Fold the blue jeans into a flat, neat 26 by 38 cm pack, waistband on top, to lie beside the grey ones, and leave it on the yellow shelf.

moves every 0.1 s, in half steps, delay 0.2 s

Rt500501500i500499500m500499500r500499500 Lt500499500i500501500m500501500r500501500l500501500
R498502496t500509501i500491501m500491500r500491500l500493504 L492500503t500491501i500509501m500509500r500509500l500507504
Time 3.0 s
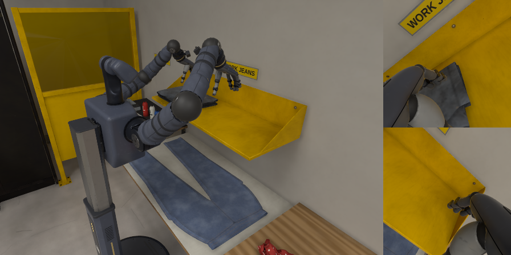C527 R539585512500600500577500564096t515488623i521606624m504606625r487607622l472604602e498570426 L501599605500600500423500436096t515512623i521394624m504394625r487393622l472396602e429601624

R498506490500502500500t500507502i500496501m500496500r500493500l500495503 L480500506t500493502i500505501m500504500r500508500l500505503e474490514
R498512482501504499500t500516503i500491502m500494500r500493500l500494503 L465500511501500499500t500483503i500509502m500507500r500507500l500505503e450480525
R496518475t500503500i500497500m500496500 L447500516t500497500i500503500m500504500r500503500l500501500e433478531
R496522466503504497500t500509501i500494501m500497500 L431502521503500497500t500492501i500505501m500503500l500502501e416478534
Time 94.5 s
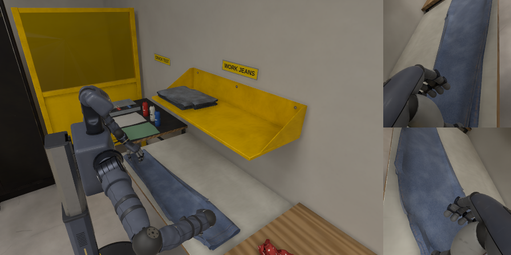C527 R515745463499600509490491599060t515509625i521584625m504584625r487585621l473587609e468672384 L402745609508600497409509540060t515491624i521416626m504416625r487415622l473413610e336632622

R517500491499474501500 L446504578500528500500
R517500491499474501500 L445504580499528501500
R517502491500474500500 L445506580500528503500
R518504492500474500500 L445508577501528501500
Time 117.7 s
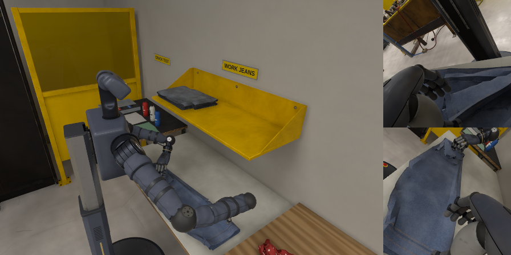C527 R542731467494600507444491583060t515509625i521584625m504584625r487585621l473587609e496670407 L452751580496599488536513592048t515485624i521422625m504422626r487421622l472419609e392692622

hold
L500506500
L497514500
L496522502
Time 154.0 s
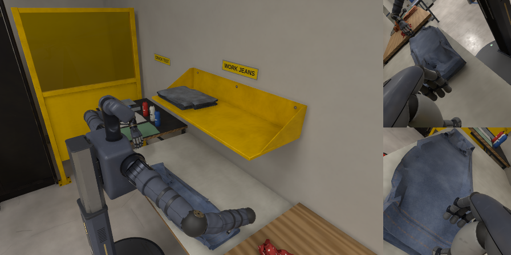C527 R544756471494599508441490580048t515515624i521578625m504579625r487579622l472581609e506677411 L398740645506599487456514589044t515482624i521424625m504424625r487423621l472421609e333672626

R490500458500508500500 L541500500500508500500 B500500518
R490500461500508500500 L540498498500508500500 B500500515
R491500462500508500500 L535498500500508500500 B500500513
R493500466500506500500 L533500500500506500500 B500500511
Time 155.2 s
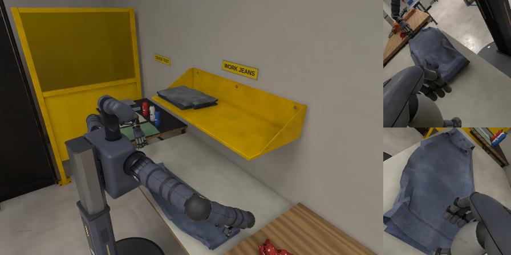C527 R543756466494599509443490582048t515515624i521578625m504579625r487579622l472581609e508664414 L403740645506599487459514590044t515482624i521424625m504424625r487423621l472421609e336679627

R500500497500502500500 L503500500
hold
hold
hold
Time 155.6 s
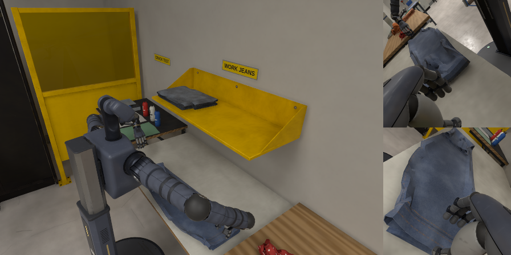C527 R543756465494599508444490582048t515515624i521578625m504579625r487579622l472581609e508663414 L404740645506599487460514590044t515482624i521424625m504424625r487423621l472421609e337679628

R500504500t500502500r500497500l500497500
R500510503t500508499i500497500m500498500
R500518506t500503500m500497500r500497500
R500522506t500505499i500497500m500498500
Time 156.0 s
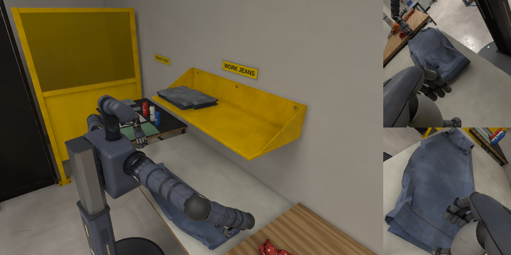C527 R543757465494599509444490582047t515516624i521578625m504579625r487578622l472579609e508663414 L404740645506599487460514590044t515482624i521424625m504424625r487423621l472421609e337679628

R500524503t501511498i500494499m500496499
R500524503t500498500i500499500m500499500
R500524506501498501500i500501501
R502524504
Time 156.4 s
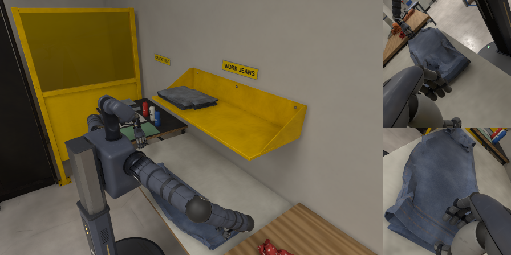C527 R543762466494599509444490582033t516526623i521573624m504575625r487576622l472578609e509667415 L404740645506599487460514590044t515482624i521424625m504424625r487423621l472421609e337679628

R502520504
R500514503
hold
hold
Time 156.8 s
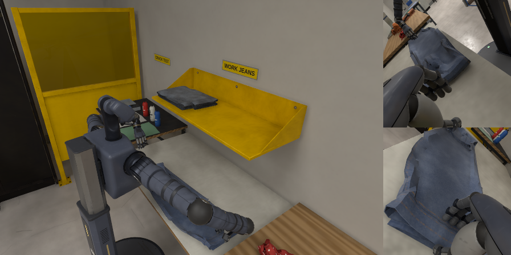C527 R543766467494599509444489582041t515519624i521575626m504575625r487576622l472578609e510671416 L404740645506599487460514590044t515482624i521424625m504424625r487423621l472421609e337679628

hold
R499504504t500503501i500495500m500496501r500495500l500494500
R497504506501500501500t500511501i500494500m500489501r500488500l500488500
R496504507503500503500t500511500i500494500m500490500r500493500l500494500
R497506506504500504500t500506499i500493499m500493499r500494500l501494500
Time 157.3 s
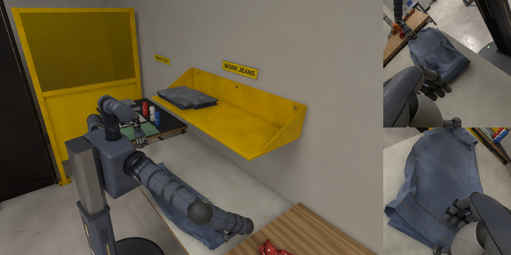C527 R543766467494599509444489582038t515519624i521572626m504573626r487573622l472575609e510671416 L404740645506599487460514590044t515482624i521424625m504424625r487423621l472421609e337679628

R496506504t500503499i500498499m500497499r500495500l501495500
R496506504503500503500t501513497i500494498m500495498
R496506504504500504500t502523493i499490497m500493497l500497500
Rt503528490i499487496m500492497
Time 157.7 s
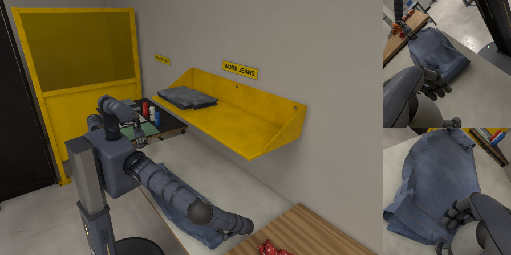C527 R542766468492599511444486582027t515525624i521567625m504567626r487565622l473566609e511672417 L404740645506599487460514590044t515482624i521424625m504424625r487423621l472421609e337679628

R499504501501502501500t502521492i499490497r500499500
Rt501511496i500493498m500496499r500499500l500499500
R500502500500500500500t501508498i500494499r500498500l500498500
Rt501506498i500495499m501496500
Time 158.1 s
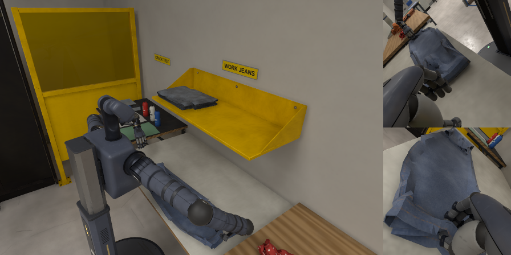C527 R542766469490599514445483582007t516540621i520562623m504563624r487561622l473563609e511673417 L404740645506599487460514590044t515482624i521424625m504424625r487423621l472421609e337679628

Rt500505499i500495500r500498500l500498500
Rt500502500i500497500m500497500r500498500
R500504500500500500500t500503500r500498500l500498500
R499504501503500503500t501514495i500492497m500494498r500498500
R497506503507500504500t502522490i499487495m500492497r500498499
R497508503510500507500t502522490r500498499l500499500
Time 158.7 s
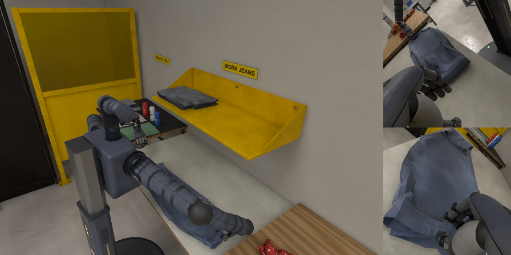C527 R542766469490599514444483581009t516537623i521561625m504562625r487559622l472560609e511673417 L404740645506599487460514590044t515482624i521424625m504424625r487423621l472421609e337679628

R499506501512500508500
R499506501509500508500m501493498
R497506503507500507500i500487496r500499500l500499500
hold
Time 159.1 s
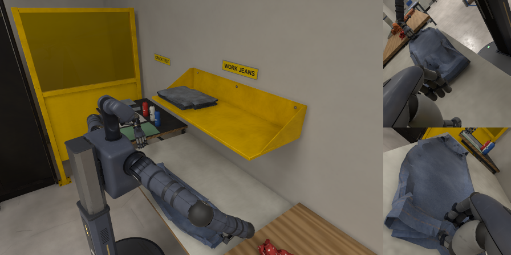C527 R541766470486597521445475580005t516540622i520560624m503560624r487558621l472559609e511675418 L404740645506599487460514590044t515482624i521424625m504424625r487423621l472421609e337679628

Rt502521491m500493498r500498500
Ri500486495l500499500
Rm500492497
Rt502522490i500485495r500498500l500499500
hold
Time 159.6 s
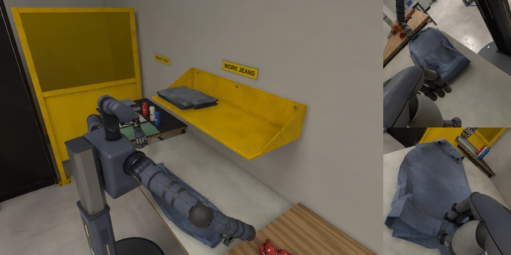C527 R541766470483596524446471579004t516540622i521560625m504559625r487556622l472557609e512677418 L404740645506599487460514590044t515482624i521424625m504424625r487423621l472421609e337679628

hold
R499498501l500499500
R497490503m501492497
R496478504499500499500t502523490
R493466507r500498500
R492462509497500497500i498485494m500492497
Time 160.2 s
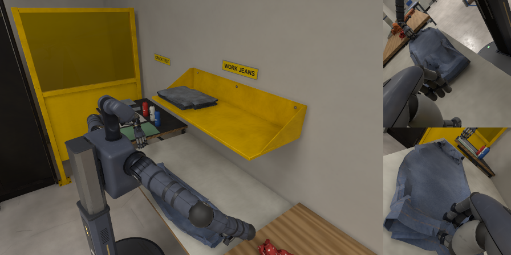C527 R541765471483596524446471579004t516540622i522560625m504558625r487555622l472556609e511676418 L404740645506599487460514590044t515482624i521424625m504424625r487423621l472421609e337679628

R490464510i498484494m500491497l500499500
R492464512499502499500t502523489
R491464513497502500500
R489466515497500500500r500499499
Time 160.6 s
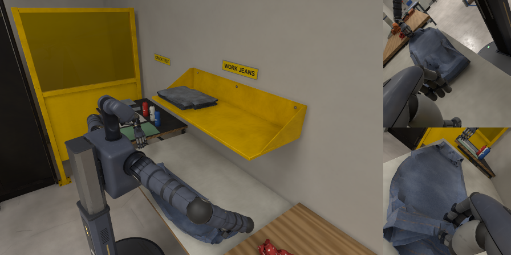C527 R539757472485596522445473579003t516541623i521560625m504558625r487554622l472556609e510669416 L404740645506599487460514590044t515482624i521424625m504424625r487423621l472421609e337679628

R488468516499500499500
R491476513
R493484510
R496490504500500500500t503524489l500499500
